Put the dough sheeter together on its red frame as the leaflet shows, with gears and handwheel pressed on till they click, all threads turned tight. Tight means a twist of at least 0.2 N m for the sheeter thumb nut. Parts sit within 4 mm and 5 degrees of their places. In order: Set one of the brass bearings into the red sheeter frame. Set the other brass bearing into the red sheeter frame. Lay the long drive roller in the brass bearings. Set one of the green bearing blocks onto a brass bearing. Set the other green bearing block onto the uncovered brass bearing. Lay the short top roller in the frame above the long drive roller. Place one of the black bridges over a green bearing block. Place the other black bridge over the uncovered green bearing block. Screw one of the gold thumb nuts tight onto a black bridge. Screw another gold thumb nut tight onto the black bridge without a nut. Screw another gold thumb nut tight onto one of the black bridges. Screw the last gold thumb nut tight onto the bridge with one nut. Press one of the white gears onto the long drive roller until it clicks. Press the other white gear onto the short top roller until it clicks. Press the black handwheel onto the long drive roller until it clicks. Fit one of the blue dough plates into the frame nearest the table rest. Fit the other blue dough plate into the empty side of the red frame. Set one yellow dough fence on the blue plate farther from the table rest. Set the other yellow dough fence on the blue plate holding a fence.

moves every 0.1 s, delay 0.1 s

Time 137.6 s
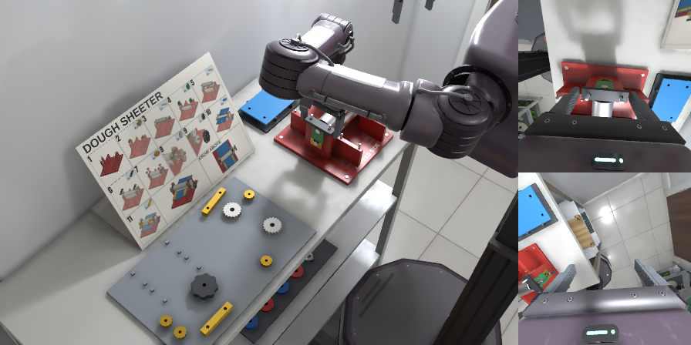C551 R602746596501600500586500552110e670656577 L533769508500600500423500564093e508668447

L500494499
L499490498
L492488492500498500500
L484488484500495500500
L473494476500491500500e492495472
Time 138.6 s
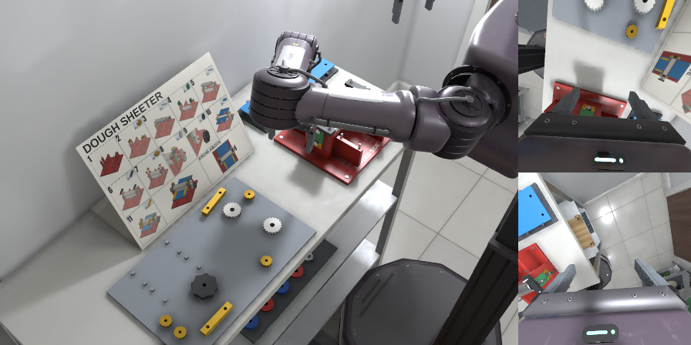C551 R602746596501600500586500552110e670656577 L509769489500600500408500540091e503667423

L463518468500486501500
L465520469500486501500
L468522472500488500500
L472524476500489500500e500510491
L481523483500491501500e500508499
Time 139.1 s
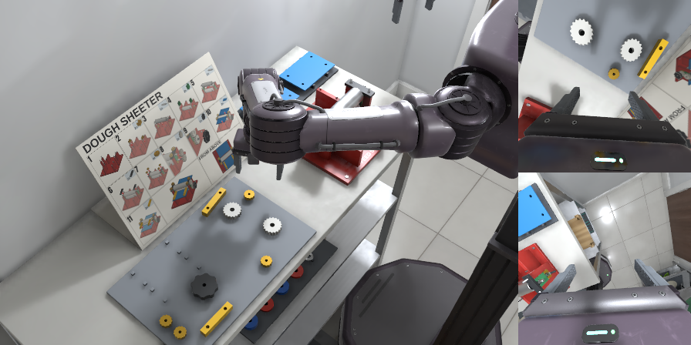C551 R602746596501600500586500552110e670656577 L491780474500600500401501517091e503673411

L489520491500493501500
L496514496
L499507498
L501503499
hold
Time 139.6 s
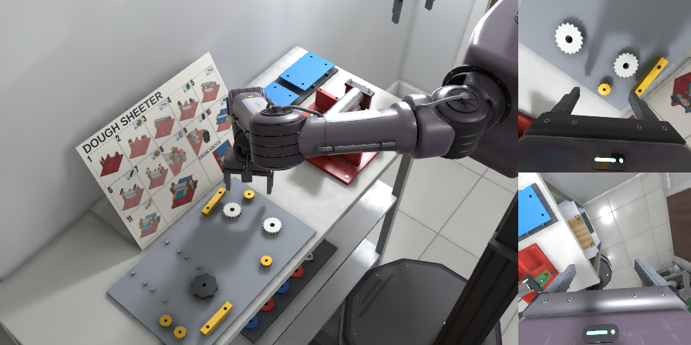C551 R602746596501600500586499552110e670656577 L488787471500600499401500511091e503676412

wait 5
L501499500
hold
hold
hold
L501502499501499500460
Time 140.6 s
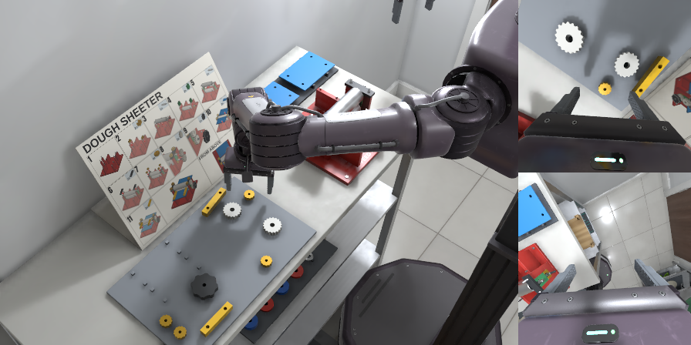C551 R602746596501600500586499552110e670656577 L488787472500600500401500511091e503676412

L501506498501499500460
L500510498500500499460
L500512499
L501510500500500500465
L501505499
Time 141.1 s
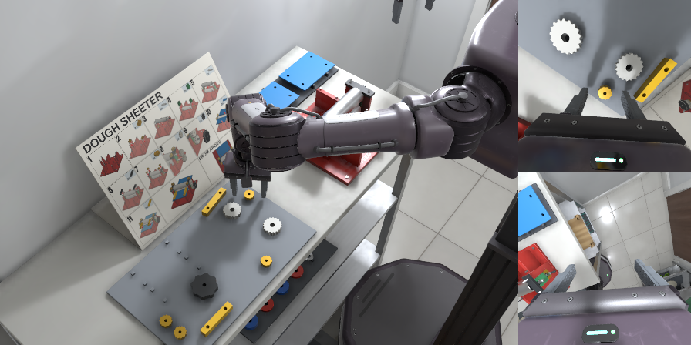C551 R602746596501600500586499552110e670656577 L488792472501600500401501510051e503678413

L501502499
hold
hold
hold
hold
L500499498501500500460
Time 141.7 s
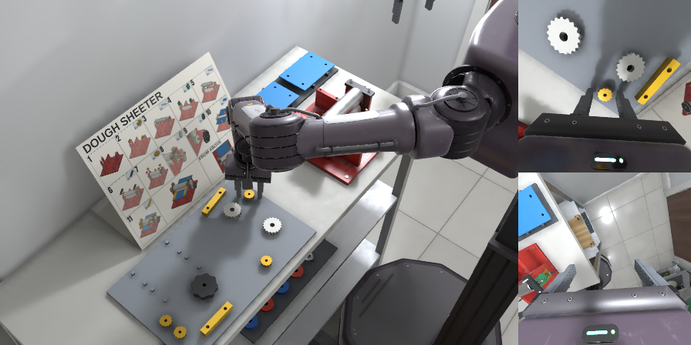C551 R602746596501600500586499552110e670656577 L488793471500600500401500510042e503679414

L500499498501500501460
L500499498500500501472
hold
hold
hold
hold
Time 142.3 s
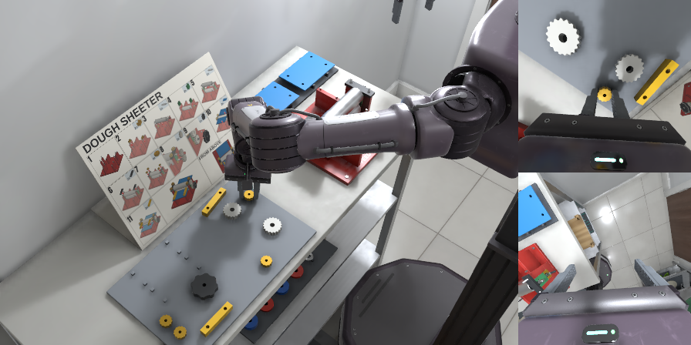C551 R602746596501600500586499552110e670656577 L487793471500600500401500510025e503679413

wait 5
L501494499
L502488500
L504478503500499500500
L507470507500497500500
L514464515500495500500e499484504
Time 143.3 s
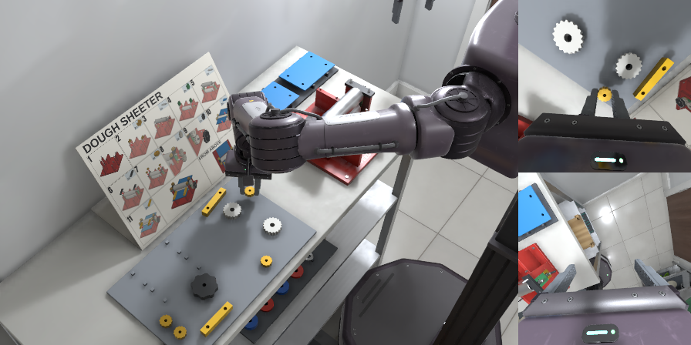C551 R602746596501600500586499552110e670656577 L489786472500600501400499509025e503675411

L522462522500494500500e499484511
L528465528500494500500e499488518
L530469532500494499500e499490524
L532473534500494499500e500491530
L533477535500494500500
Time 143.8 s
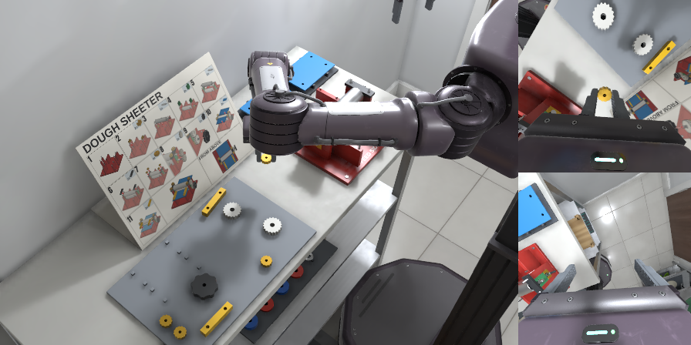C551 R602746596501600500586499551110e670656577 L501768487500600501400500498025e503668420

L534480535500494500500
L535482536500494500500e507486542
L535484537500494500500e511482546
L535485537500494500500e514481544
L535487537500494499500e516489543
